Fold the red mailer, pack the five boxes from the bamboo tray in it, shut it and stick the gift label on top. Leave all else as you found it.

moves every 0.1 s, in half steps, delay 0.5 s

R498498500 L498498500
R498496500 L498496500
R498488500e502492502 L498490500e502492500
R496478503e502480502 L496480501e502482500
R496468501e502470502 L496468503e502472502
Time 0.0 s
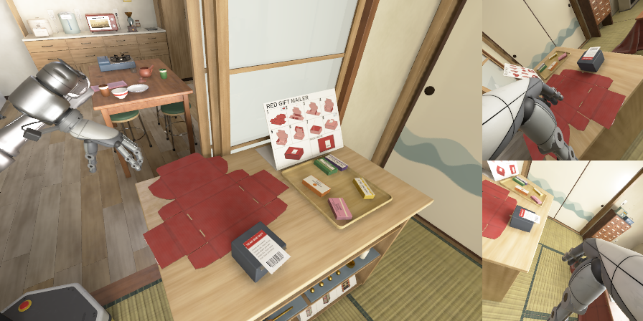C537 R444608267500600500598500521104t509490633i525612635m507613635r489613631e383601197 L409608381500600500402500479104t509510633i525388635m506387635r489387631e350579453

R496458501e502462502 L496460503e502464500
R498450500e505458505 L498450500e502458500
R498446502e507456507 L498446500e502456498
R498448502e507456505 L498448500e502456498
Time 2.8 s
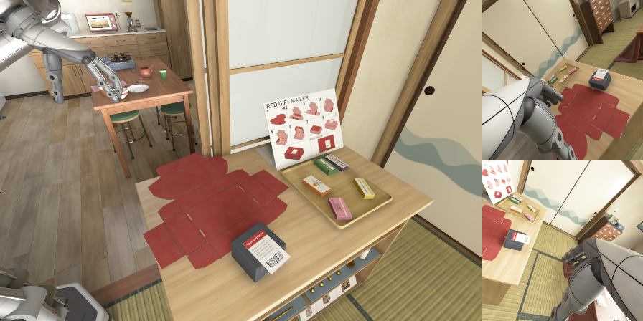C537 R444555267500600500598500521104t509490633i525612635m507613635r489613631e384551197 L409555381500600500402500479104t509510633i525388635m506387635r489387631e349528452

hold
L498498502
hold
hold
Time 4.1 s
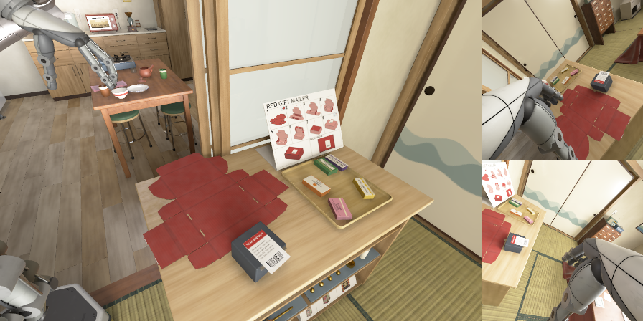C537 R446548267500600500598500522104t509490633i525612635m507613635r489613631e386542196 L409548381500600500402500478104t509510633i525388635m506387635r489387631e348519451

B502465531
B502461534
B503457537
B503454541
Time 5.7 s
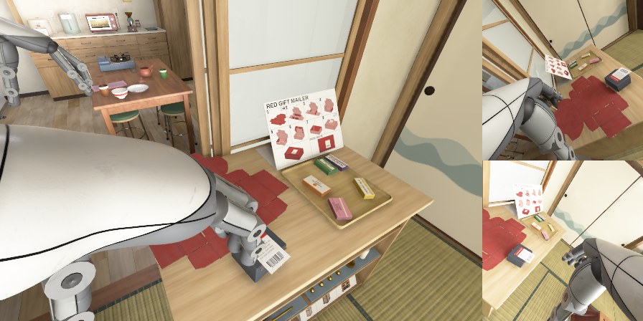C537 R485548276500600500579500562104t509490633i525612635m507613635r489613631e462542187 L403548363500600500421500438104t509510633i525388635m506387635r489387631e318519401

B507424567
B507424567
B507423568
B508423568
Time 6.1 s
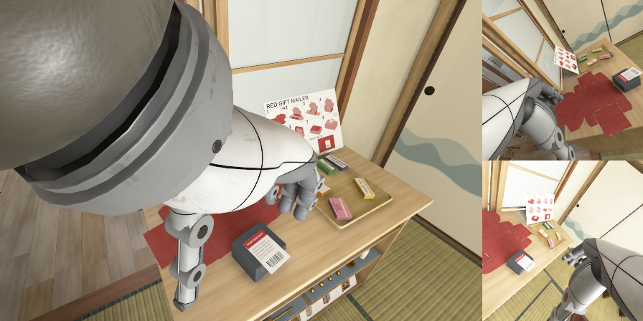C537 R498548284500600500568500573104t509490633i525612635m507613635r489613631e485542191 L403548357500600500432500426104t509510633i525388635m506387635r489387631e314519384

B508422568
B508423568
B507423568
B507424568
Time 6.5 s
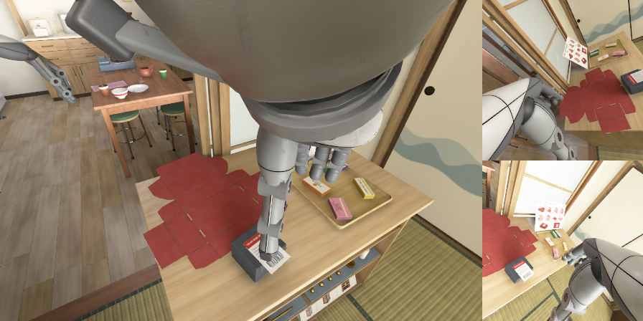C537 R513548297500600500551500586104t509490633i525612635m507613635r489613631e524542205 L405548348500600500450500414104t509510633i525388635m506387635r489387631e312519352

B507425566
B508427565
B507428564
B507429563
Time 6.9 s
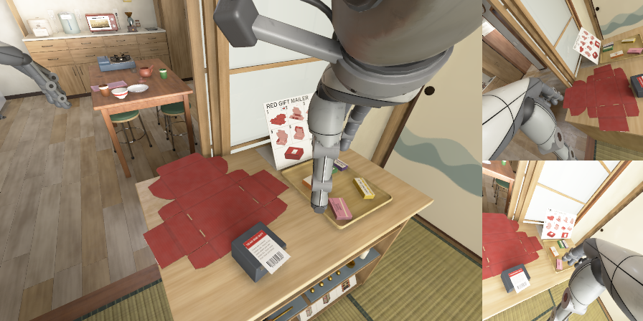C537 R523548310500600500535500594104t509490633i525612635m507613635r489613631e546542219 L408548341500600500465500406104t509510633i525388635m506387635r489387631e314519333

B506430561
B506432559
B506435557
B506438555
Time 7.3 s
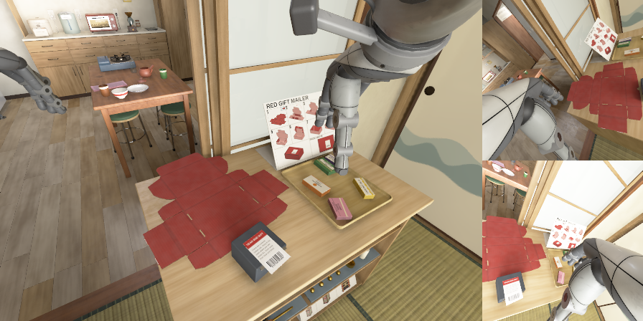C537 R531548326500600500517500599104t509490633i525612635m507613635r489613631e571542241 L412548334500600500484500401104t509510633i525388635m506387635r489387631e322519308

B505440553
B504443551
B504446548
B504449545
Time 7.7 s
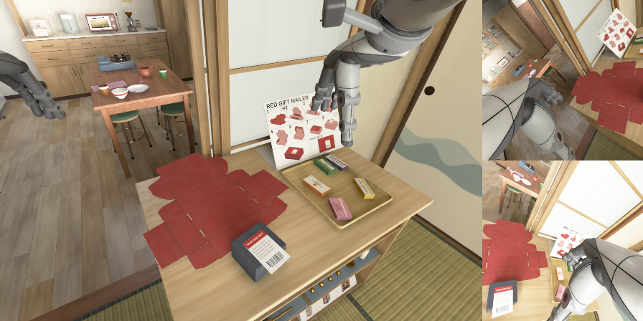C537 R535548341500600500499500600104t509490633i525612635m507613635r489613631e590542265 L417548329500600500501500400104t509510633i525388635m506387635r489387631e333519288

B504453542
B503456539
B503459536
B503463532
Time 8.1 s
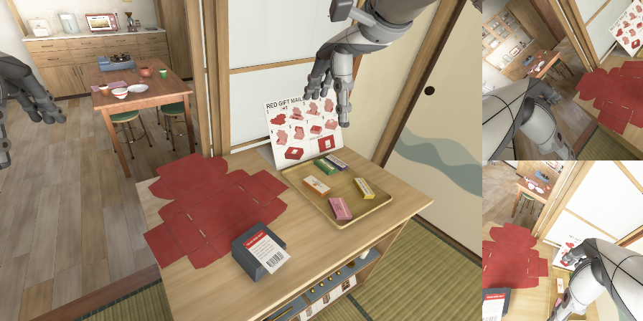C537 R537548355500600500484500599104t509490633i525612635m507613635r489613631e602542288 L421548326500600500516500401104t509510633i525388635m506387635r489387631e345519271

B502467529
B501471525
B501475522
B502479518
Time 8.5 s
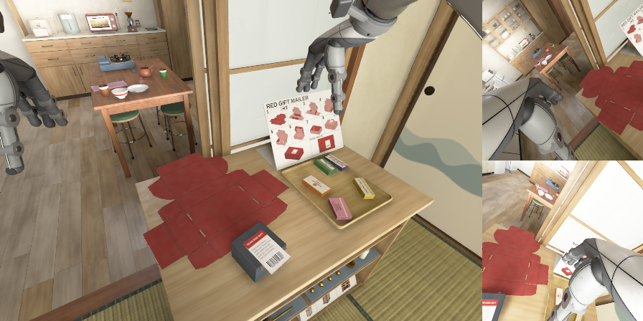C537 R537548366500600500473500596104t509490633i525612635m507613635r489613631e610542308 L426548323500600500527500404104t509510633i525388635m506387635r489387631e356519260

B501484515
B501488511
B500492507
B500496504
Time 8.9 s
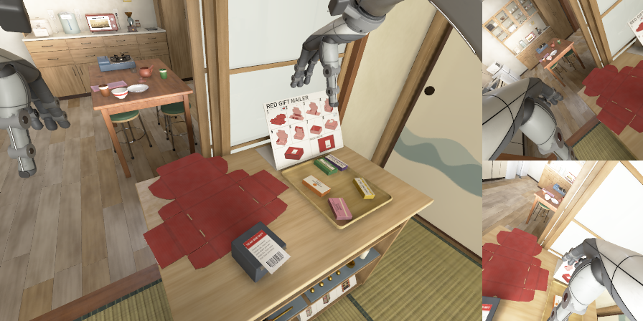C537 R536548374500600500465500594104t509490633i525612635m507613635r489613631e614541322 L429548322500600500535500406104t509510633i525388635m506387635r489387631e366519252

hold
hold
hold
hold
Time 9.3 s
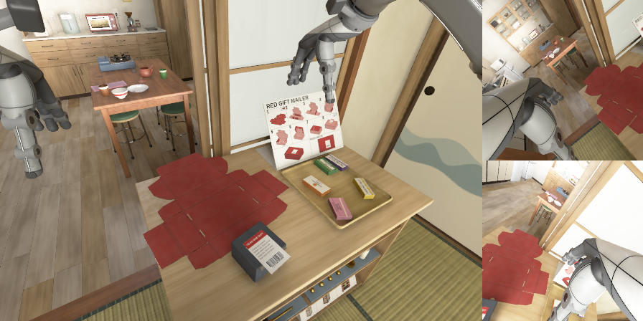C537 R535548377500600500461500592104t509490633i525612635m507613635r489613631e615541331 L430548321500600500539500408104t509510633i525388635m506387635r489387631e371519249

hold
hold
hold
hold
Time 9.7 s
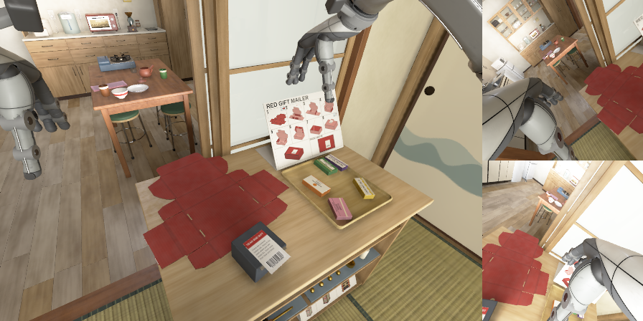C537 R535548377500600500461500592104t509490633i525612635m507613635r489613631e615542331 L430548321500600500539500408104t509510633i525388635m506387635r489387631e371519249

B501495502
B504485505
B507473510
B510462514
B512451517
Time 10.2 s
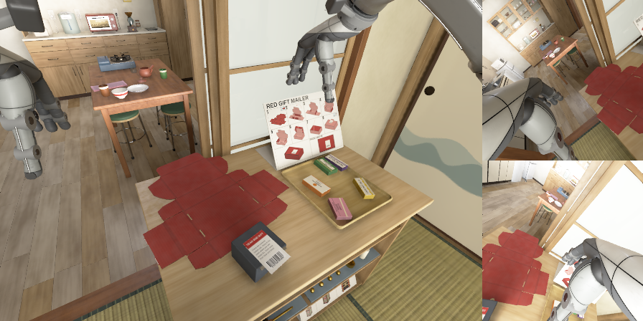C537 R535548377500600500461500592104t509490633i525612635m507613635r489613631e616542331 L430548321500600500539500408104t509510633i525388635m506387635r489387631e371519249

B514443520
B516438522
B517435523
B517435523
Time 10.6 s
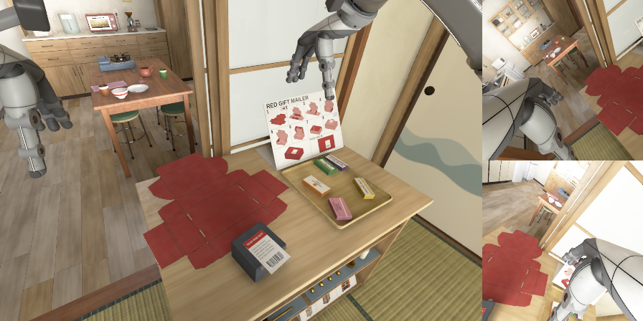C537 R536547380500600500460500592104t509490633i525612635m507613635r489613631e618542336 L432548322501600500541500409104t509510633i525388635m506387635r489387631e375519250

B516438522
B515443520
B513450517
B510460514
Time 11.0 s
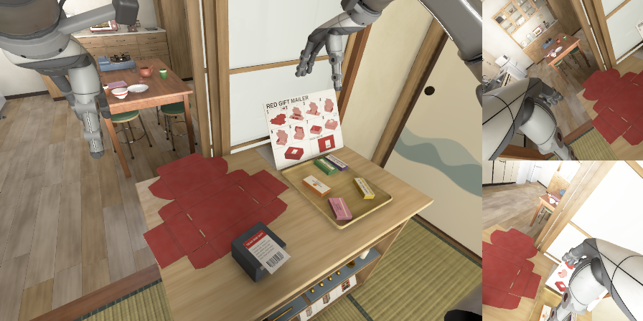C537 R546548396500600500455500589104t509490633i525612635m507613635r489613631e629542356 L445548333500600500545500411104t509510633i525388635m506387635r489387631e391519256

B507471510
B504484506
hold
hold
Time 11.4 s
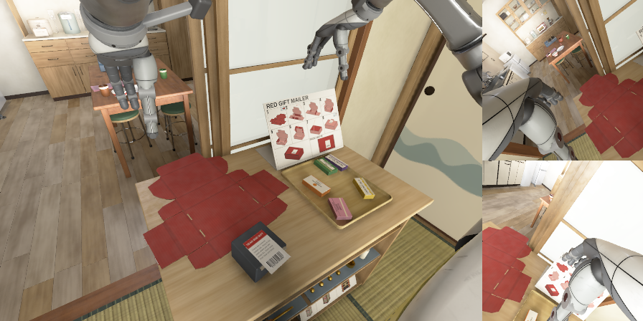C537 R555548415500600500449500586104t509490633i525612635m507613635r489613631e641542379 L459548345500600500551500414104t509510633i525388635m506387635r489387631e409519265

hold
hold
hold
hold
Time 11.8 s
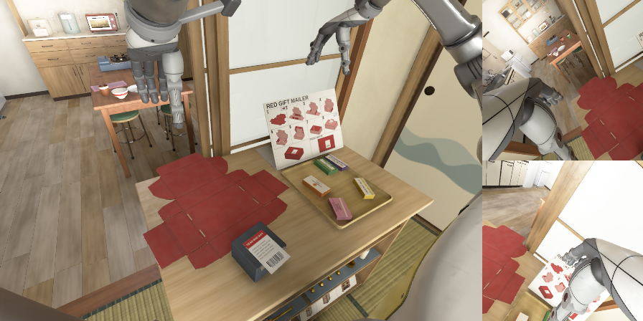C537 R560548424500600500446500584104t509490633i525612635m507613635r489613631e646541391 L465548351500600500554500416104t509510633i525388635m506387635r489387631e418519269

hold
hold
hold
L503502495500500498500
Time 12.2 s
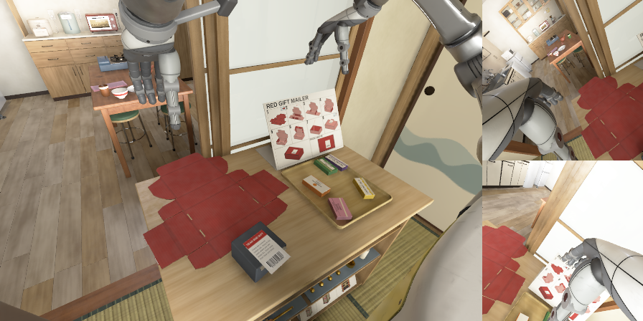C537 R559548423500600500446500584104t509490633i525612635m507613635r489613631e646541391 L464548350500600500554500416104t509510633i525388635m506387635r489387631e418519270

L516512496498502490500
L531524493499504478500
L547534491497504466500e488530500
L564540484495504454500e485536496
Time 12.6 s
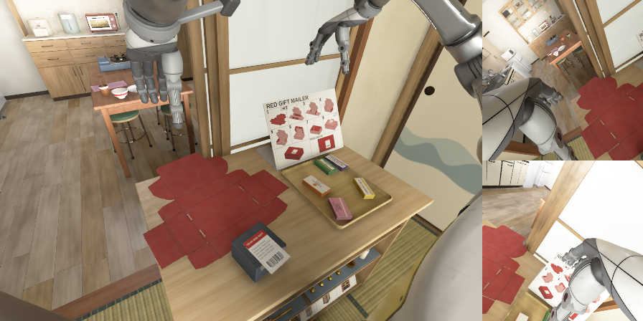C537 R559548424500600500446500584104t509490633i525612635m507613635r489613631e646542391 L465548351500600500554500416104t509510633i525388635m506387635r489387631e418519270

L581540475493502440500e481550495
L596536467489498427500e476564491
L603522460483494414500e476574488
L606502455475486401500e475584482
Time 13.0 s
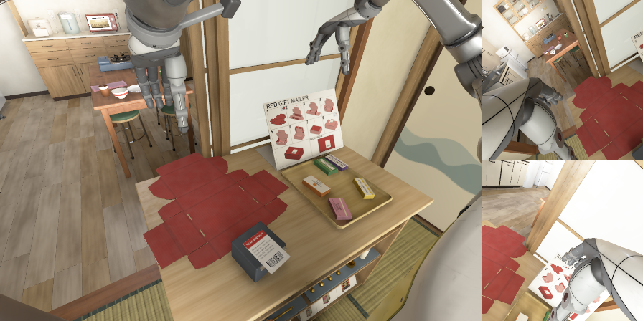C537 R559548424500600500446500584104t509490633i525612635m507613635r489613631e646542391 L470552350510599499552494415104t509510633i525388635m506387635r489387631e417523270

L600478454467478390500e476592473
L585452461457472381500e481592469
L557424477447466377500e482594464
L520402501436458372500e484596462
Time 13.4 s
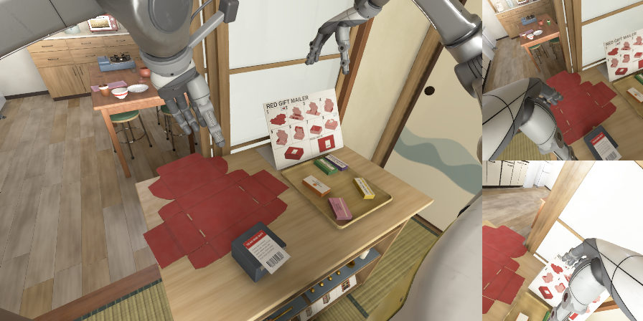C537 R559548424500600500446500584104t509490633i525612635m507613635r489613631e646541391 L486558346545589494545472415104t509510633i525388635m506387635r489387631e414530269

L478390530429454369500e492594461
Re494502503 L434396557421452368500e496584460
L393418579415450369500e498578458
L361462594408450373500e502576463
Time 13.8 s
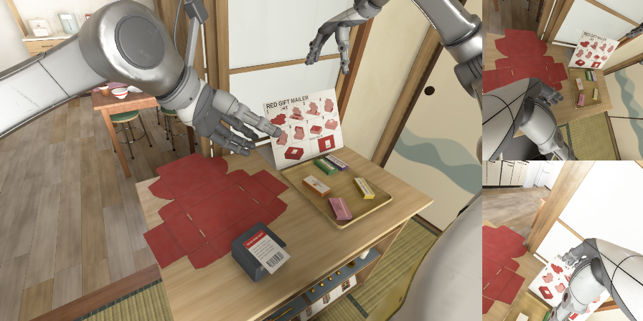C537 R559548424500600500446500584104t509490633i525612635m507613635r489613631e646542391 L508553338594534490519430431104t509510633i525388635m506387635r489387631e410546264

L339512598404452373500e504570459
L332570591400452376500
L339626573397454380500
L360662548398456386500e512564460
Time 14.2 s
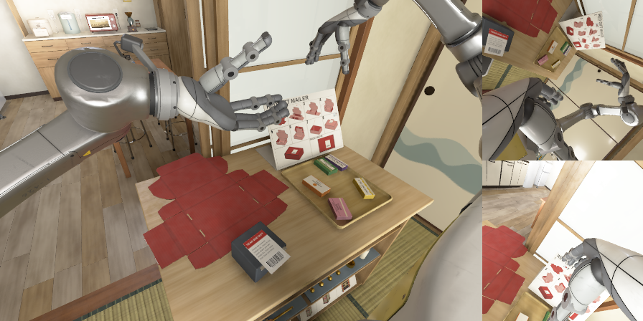C537 R559548424500600500446500584104t509490633i525612635m507613635r489613631e646541391 L506528345584451526459414469104t509510633i525388635m506387635r489387631e408562256

L387694517398460392500e514554459
L419712488398462400500e514550459
L450710461401464410500e512542460
L480700438407468419500e513534464
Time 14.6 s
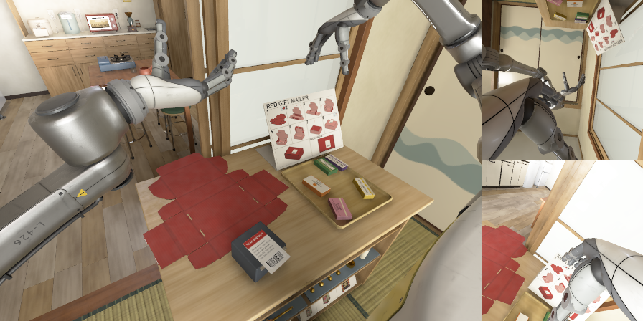C537 R559548424500600500446500584104t509490633i525612635m507613635r489613631e646542391 L467532369504453588404473490104t509510633i525388635m506387635r489387631e408577245

L502680421414472430500e513530466
L517654412422478439500e512522470
L529628411429482448500e508516474
L532598418439484459500e507514481
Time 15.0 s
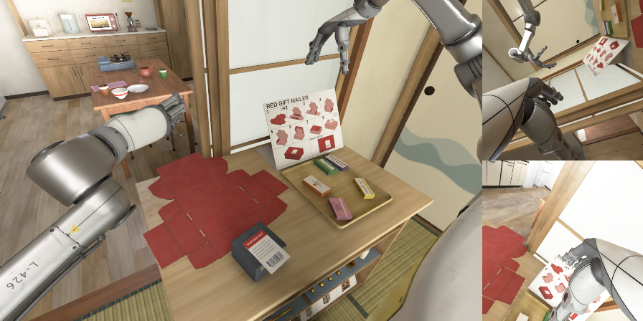C537 R559548424500600500446500584104t509490633i525612635m507613635r489613631e646541391 L446569373472523593409524467104t509510633i525388635m506387635r489387631e410585238

L532574428448488467500e504508487
L525552441462492476500e505506491
L518532459473496484500e501502496
L511516476485498492500e500502500
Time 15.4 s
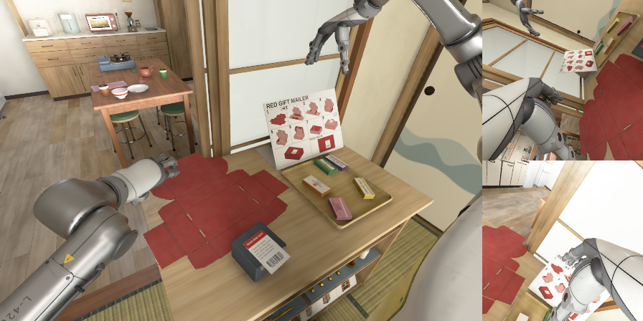C537 R559548424500600500446500584104t509490633i525612635m507613635r489613631e646542391 L445610357486582555436534432104t509510633i525388635m506387635r489387631e413592230

Le499502504
hold
hold
hold
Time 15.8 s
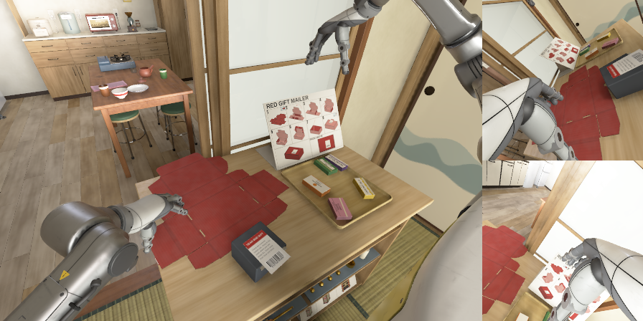C537 R559548424500600500446500584104t509490633i525612635m507613635r489613631e646542391 L452628341505598522450521416104t509510633i525388635m506387635r489387631e415594225

hold
hold
L502498498
hold
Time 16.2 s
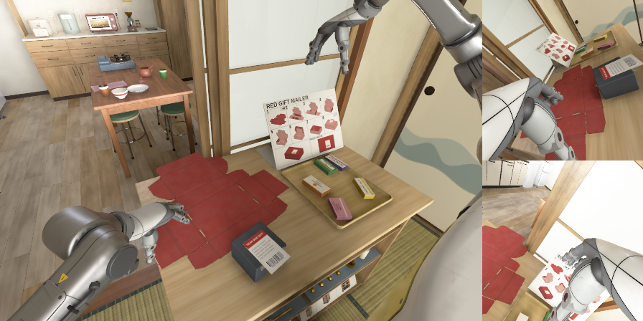C537 R559548424500600500446500584104t509490633i525612635m507613635r489613631e646542391 L454630338509599515451517414104t509510633i525388635m506387635r489387631e415594225

hold
L502498498
R499500496
R495504491496498503500
R487512484491496507500
R478518473484494515500
R468524462479494519500e501524504
R462528451471492523500e504524501
R458528440462492528500
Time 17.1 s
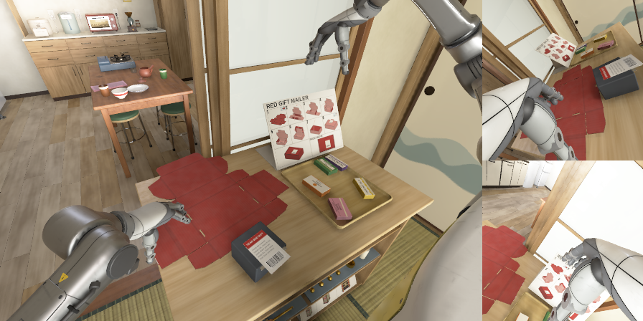C537 R559548423500600500446500584104t509490633i525612635m507613635r489613631e646542391 L454630338508599515451517414104t509510633i525388635m506387635r489387631e415594225

R457524428453492534500
R455518420445494539500e506554501
R457508416433498541500e512556496
R463492417424502542500e517558491
